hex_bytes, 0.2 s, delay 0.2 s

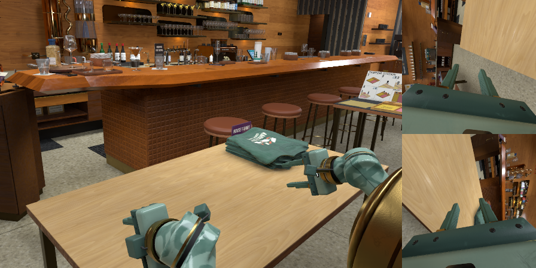R 259 370 826, -55 42 72, -25 -91 34, 46. L -121 375 535, -55 43 71, 27 90 -34, 46. Base. Camera 597, 1 30 95, 100 -3 0

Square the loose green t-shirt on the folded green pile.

80080080080080080094280080080080080080093E80059B800
